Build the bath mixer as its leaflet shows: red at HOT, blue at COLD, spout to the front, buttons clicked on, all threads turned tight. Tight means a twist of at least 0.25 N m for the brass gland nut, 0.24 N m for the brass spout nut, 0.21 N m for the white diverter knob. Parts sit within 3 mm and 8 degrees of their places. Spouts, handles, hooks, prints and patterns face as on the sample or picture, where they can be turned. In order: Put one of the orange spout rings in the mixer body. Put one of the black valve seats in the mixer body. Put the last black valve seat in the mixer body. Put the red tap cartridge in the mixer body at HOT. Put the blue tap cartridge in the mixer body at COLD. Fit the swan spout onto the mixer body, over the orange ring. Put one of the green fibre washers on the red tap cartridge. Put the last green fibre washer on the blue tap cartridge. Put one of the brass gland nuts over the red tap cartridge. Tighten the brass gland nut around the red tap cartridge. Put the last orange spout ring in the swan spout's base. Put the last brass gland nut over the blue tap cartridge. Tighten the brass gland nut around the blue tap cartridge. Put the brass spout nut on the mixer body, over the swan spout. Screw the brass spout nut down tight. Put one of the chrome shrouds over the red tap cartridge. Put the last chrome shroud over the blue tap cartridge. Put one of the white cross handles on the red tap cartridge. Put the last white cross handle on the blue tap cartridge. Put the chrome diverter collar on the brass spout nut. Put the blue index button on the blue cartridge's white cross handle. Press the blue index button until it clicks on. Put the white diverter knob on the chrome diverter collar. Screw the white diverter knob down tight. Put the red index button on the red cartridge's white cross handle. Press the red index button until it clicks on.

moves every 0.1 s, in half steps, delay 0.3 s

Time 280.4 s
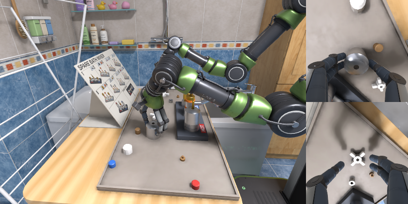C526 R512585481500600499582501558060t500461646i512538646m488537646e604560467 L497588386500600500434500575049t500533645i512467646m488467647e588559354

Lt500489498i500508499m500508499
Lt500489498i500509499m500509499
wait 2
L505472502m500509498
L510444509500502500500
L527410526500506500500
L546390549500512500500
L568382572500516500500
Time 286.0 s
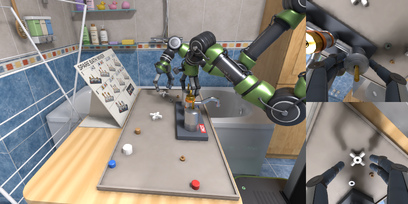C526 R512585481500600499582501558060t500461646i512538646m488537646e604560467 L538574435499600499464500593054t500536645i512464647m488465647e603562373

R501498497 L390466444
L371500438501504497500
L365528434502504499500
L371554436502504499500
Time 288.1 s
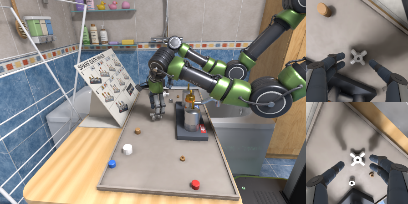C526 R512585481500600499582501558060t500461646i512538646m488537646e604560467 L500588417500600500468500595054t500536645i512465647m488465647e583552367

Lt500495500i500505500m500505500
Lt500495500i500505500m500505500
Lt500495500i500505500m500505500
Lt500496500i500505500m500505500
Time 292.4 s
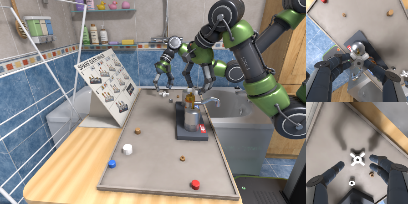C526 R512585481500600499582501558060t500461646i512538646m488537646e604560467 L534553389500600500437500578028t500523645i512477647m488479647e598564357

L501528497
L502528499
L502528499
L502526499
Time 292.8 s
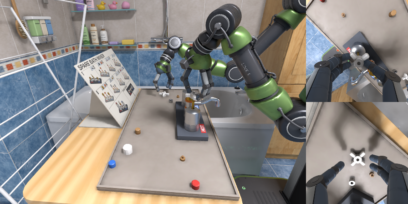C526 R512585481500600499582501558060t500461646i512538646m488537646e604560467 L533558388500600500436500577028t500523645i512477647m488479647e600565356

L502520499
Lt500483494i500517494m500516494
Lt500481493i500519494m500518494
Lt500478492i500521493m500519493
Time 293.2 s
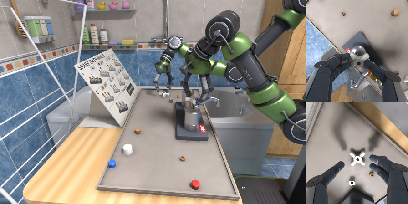C526 R512585481500600499582501558060t500461646i512538646m488537646e604560467 L533561388500600500436500577028t500522644i512477647m488478646e603567355

hold
Lt500479492
L502508499
L502514499
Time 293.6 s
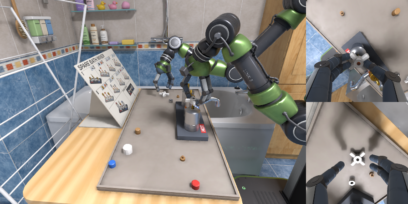C526 R512585481500600499582501558060t500461646i512538646m488537646e604560467 L533562388500600500436500577027t500522644i512477646m488478646e603567355

L502520499
L502526499
L502528499
L502530499
L502530499
L502530499
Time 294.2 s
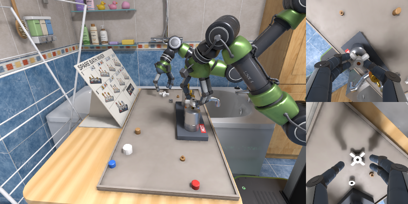C526 R512585481500600499582501558060t500461646i512538646m488537646e604560467 L533564388500600500436500577027t500522644i512477646m488478646e604567355

L502530499
hold
hold
hold
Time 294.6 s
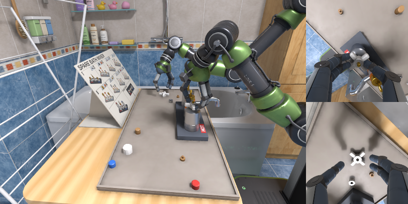C526 R512585481500600499582501558060t500461646i512538646m488537646e604560467 L533567388500600500436500577027t500522644i512477646m488478646e606568354

hold
R504512500500506500500t500505500i500495501m500495501 L502508499t500489497i500511497m500510497
R509524501502510499500m500495501 L502500499t500501500i500501500m500501500
R511536500502512499500t500505500i500495500m500495500 Lt500502500i500499500m500499500
R508540499t500505500i500495500m500494500 L502496499t500502500i500498500m500498500
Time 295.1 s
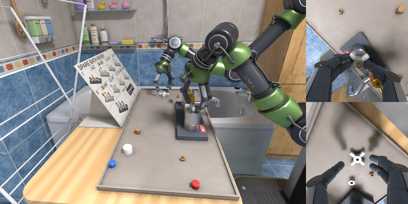C526 R512585481500600499582501558059t500461646i512538646m488537646e604560467 L533567388499600500436500577027t500522644i512477646m488478646e606568354

R506534498500504500500t500505500i500495500m500494500 L499476496t500503500i500497500m500497500
R504526499t500506500i500495500m500494500 L491452493500504500500t500507501i500494500m500492500
Rt500506500i500495500m500494500 L458440475500512500500t500508501i500494500m500492500
Rt500506500i500495500m500494500 L423442457500520500500t500505501i500496500m500495500
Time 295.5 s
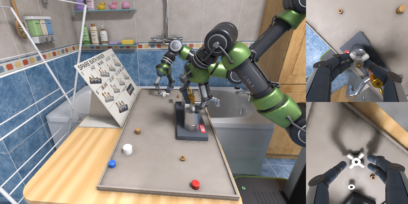C526 R513590481500600500585500553046t500468646i512531647m488531647e607562466 L533567388500600500436500577033t500525644i512474647m488476646e606568354

Rt500506500i500495500m500494500 L388458436500526500500i500499500
Rt500506500i500495500m500494500 L366476425500528500500
Rt500505499i500497499m500496499 L356492420500530500500
Rt500514495i500490497m500490496 L353502417501530502500
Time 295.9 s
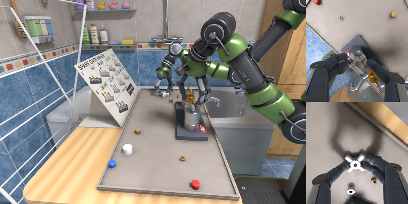C526 R514593481500600500585500553033t500475646i512526647m488524647e608563466 L527559385500600500441500581046t500532645i512468647m488469646e594563354

Rt500522490i500483494m500483493 L353512417501530502500
Rt500524489i500481493m500481493 L353522419501530502500
Rt500521492i500482494 L356536420501528502500
Rt500515495i500485496m500485496 L359548423501528502500
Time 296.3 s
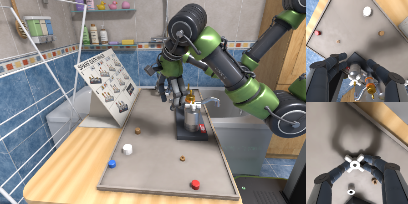C526 R513593481500600500585500553029t500477645i512524647m488522647e608563466 L505558373501600500455501589047t500532645i512468647m488469646e579553349

Rm500485495 L371566427501526504500
L385582435501526504500
L412594450500522504500
L437600464499516503500
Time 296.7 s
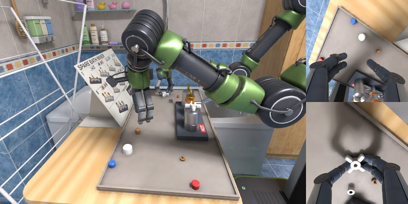C526 R513593481500600500585500553028t500478645i512524646m488522647e608563466 L482564361501600500469501595047t500532645i512468647m488469646e566539343

L464590479499510503500
L483572489
L497546497
hold
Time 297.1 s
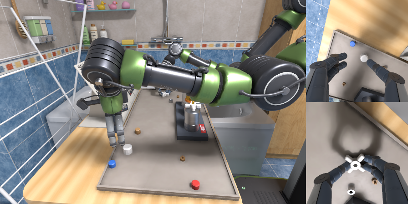C526 R513593481500600500585500553028t500478645i512524647m488522647e608563466 L468577354501600500479500598047t500532645i512468647m488469646e558526339

hold
hold
hold
hold
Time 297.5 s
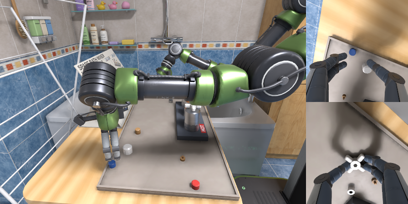C526 R513593481500600500585500553028t500478645i512524647m488522647e608563466 L467585353500600500481500598047t500532645i512468647m488469646e557525339

hold
hold
hold
L505498502
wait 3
R503474497
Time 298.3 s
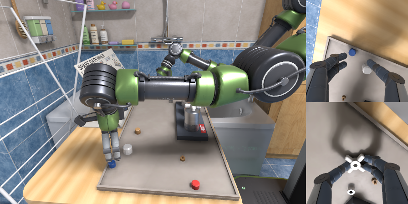C526 R513593481500600500585500553028t500478645i512524647m488522647e608563466 L467585353500600500481500598047t500532645i512468647m488469646e557525339

R507448491
R514416475500498500500
R526394456500496500500
R540386431500494500500
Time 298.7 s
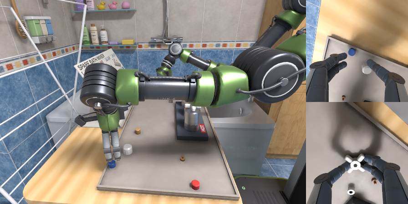C526 R514592481500600500585500553028t500478645i512524647m488522647e607562466 L467585353500600500481500598047t500532645i512468647m488469646e557525339

R551384410500494500500t500516494i500484494m500484494
R561392395500494500500t500519493i500482494m500482494 L504496499
R565400385500494500500t500521492i500480493m500480493
R569408379499492503500t500523491i500480493
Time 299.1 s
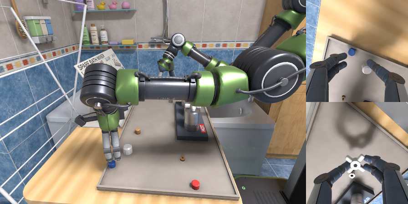C526 R517577474500600500584500555028t500478645i512524647m488522647e606562464 L467585353500600500481500598047t500532645i512468647m488469646e557525339

R570414377498492507500
R573420371499492513500 L504498500
R573430373498492516500
R565454391497492510500
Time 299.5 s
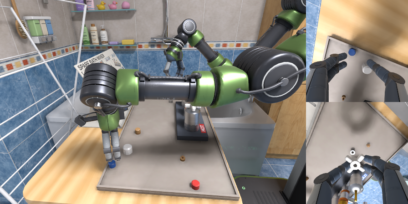C526 R526561457498600500582501558027t500478645i512523646m488522646e606563458 L467585353500600500481500598047t500532645i512468647m488469646e557525339

R549476417499494498500
R530494450499496487500
R513502473502498482500t500517494i500484495m500484495
Rt500515495i500485495m500485495
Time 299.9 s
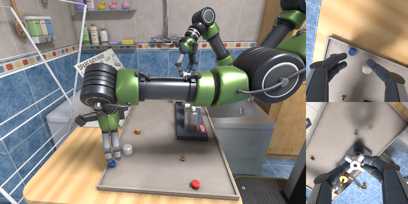C526 R536552439491600499579507561027t500478645i512523646m488522646e609565451 L467585353500600500481500598047t500532645i512468647m488469646e557525339

hold
hold
hold
hold
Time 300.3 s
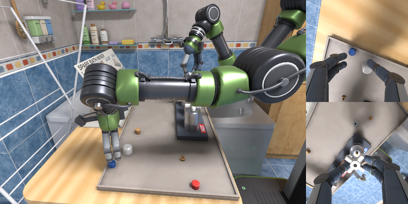C526 R539552434499600500578501562028t500478645i512524646m488522646e607563449 L467585353500600500481500598047t500532645i512468647m488469646e557525339

hold
hold
hold
R500506506499498498500
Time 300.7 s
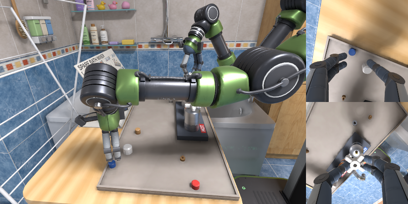C526 R539552434500600500578500562028t500478645i512523646m488522646e607563449 L467585353500600500481500598047t500532645i512468647m488469646e557525339

R501514513
R499524515
R499530513499498498500
R501530508
R501528504
R501526502
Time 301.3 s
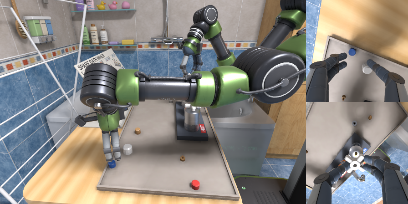C526 R539554435501600500578500563028t500478645i512523646m488522646e608564450 L467585353500600500481500598047t500532645i512468647m488469646e557525339

R503528501
R503528501
R503526501
R503520501
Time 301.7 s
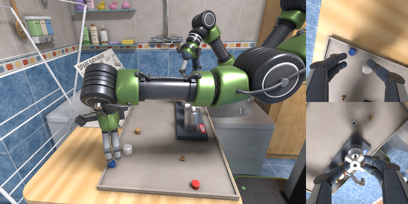C526 R538559436501600500578499563028t500478645i512523646m488522646e611566450 L467585353500600500481500598047t500532645i512468647m488469646e557525339

Rt500518494i500484495m500484495
Rt500520492i500482494m500482494
Rt500523491i500480493m500480493
Rt500522491
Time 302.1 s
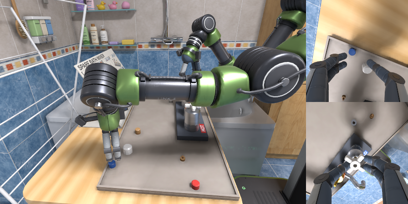C526 R538561436501600500578500563028t500478645i512523646m488522646e613566450 L467585353500600500481500598047t500532645i512468647m488469646e557525339

hold
R503510501
R503514501
R503520501
R503526501
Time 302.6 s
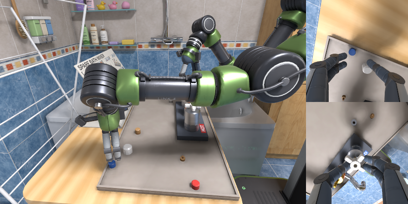C526 R538562436501600500578500563027t500478644i512523646m488522646e613567450 L467585353500600500481500598047t500532645i512468647m488469646e557525339

R503528501
R503530501502500499500
R503530501
R503530501
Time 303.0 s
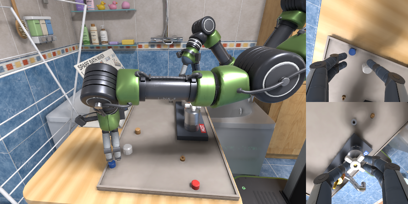C526 R538564436501600500578500563027t500478644i512523646m488522646e615567450 L467585353500600500481500598047t500532645i512468647m488469646e557525339

R503530501
R503524501
hold
R503516501t500523491i500481494
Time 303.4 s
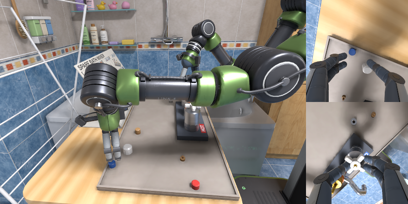C526 R538567436500600500577500563027t500478644i512523646m488522646e617568450 L467585353500600500481500598047t500532645i512468647m488469646e557525339

hold
hold
R503508501t500512496i500490497m500490497
R503502501t500499500i500499500m500499500
R503500501t500498500i500501500m500501500
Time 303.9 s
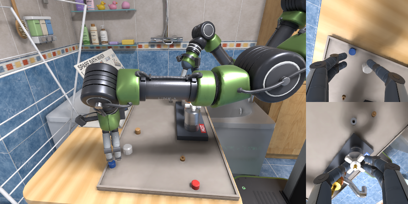C526 R538567436500600500577500563027t500478644i512523646m488522646e617568450 L467585353500600500481500598047t500532645i512468647m488469646e557525339

R503496501t500498500i500502500m500502500
R501474502t500497500i500503500m500503500
R497452508500502500500t500494500i500506500m500507500
R475438531500506500500t500493501i500506500m500508500
R452444559498512501500t500495501i500503500m500505500
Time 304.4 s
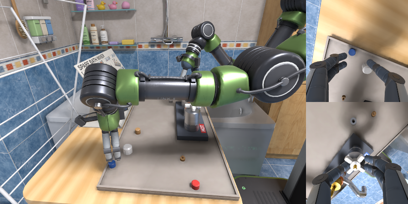C526 R538567436501600501577499563033t500475644i512526646m488524646e616568450 L467585353500600500481500598047t500532645i512468647m488469646e557525339

R429480587498516501500
R418522600499518503500
R423570596501516502500
R436604580501514502500
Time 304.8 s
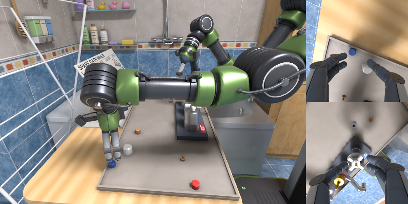C526 R534559441501600500580499561046t500469645i512531646m488531647e608564453 L467585353500600500481500598047t500532645i512468647m488469646e557525339

R457618555501510502500
R474616533
R489596517501504502500
R498572507
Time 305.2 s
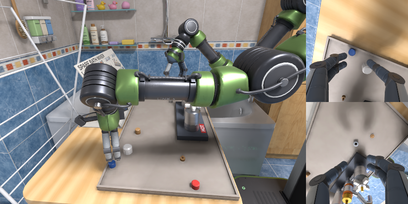C526 R522569454501600499584499554046t500468645i512531646m488531647e608564457 L467585353500600500481500598047t500532645i512468647m488469646e557525339

R501542502
R503522501
hold
hold
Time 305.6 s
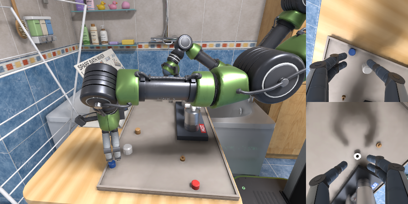C526 R520583458501600500586500552046t500468645i512531646m488531647e612566457 L467585353500600500481500598047t500532645i512468647m488469646e557525339

hold
hold
R499510498t500504500i500496500m500496500
R499524498t500505500m500495500
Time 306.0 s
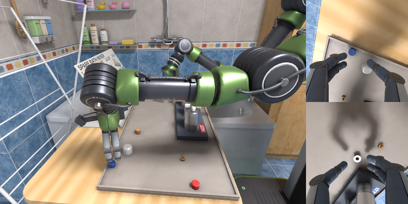C526 R520585458500600500586500552046t500468645i512531646m488531647e613566457 L467585353500600500481500598047t500532645i512468647m488469646e557525339

R499536498t500505500i500496500m500495500
R502538499t500505500i500496500m500495500
R502532499t500505500i500496500m500495500
R502524499501500502500t500505500i500496500m500495500
R502516499t500505500i500496500m500495500
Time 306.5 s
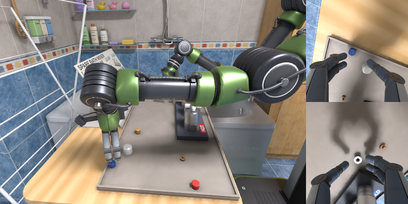C526 R520589457500600500586500552037t500473645i512527646m488526646e614567457 L467585353500600500481500598047t500532645i512468647m488469646e557525339

Rt500505500i500496500m500495500
Rt500505500i500496500m500495500
Rt500505500i500496500m500495500
Rt500505500i500496500m500495500
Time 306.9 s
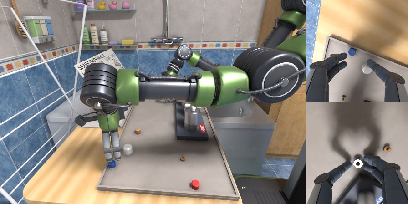C526 R520593457500600500586500552025t500479645i512523646m488521646e616568457 L467585353500600500481500598047t500532645i512468647m488469646e557525339

Rt500505500i500496500m500495500
Rt500499500i500496501m500501500
Ri500496501m500501500
Rt500503499i500500499m500497499
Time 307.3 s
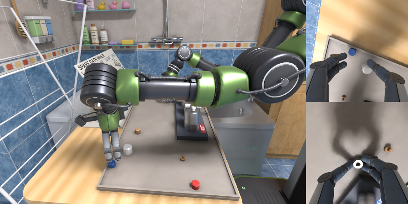C526 R520593457500600500586500552016t500484646i512518646m488516647e616568457 L467585353500600500481500598047t500532645i512468647m488469646e557525339

Rt500508498i500499499m500494499
hold
Rt500505498i500498499
Ri500496499m500494498
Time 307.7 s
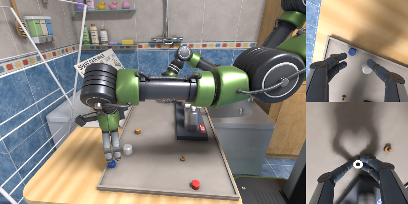C526 R520593457500600500586500552015t500484646i512516647m488516647e616568457 L467585353500600500481500598047t500532645i512468647m488469646e557525339

Rt500505498i500496498m500493497
R503494501
R502474499t500506498
R503446497i500497499
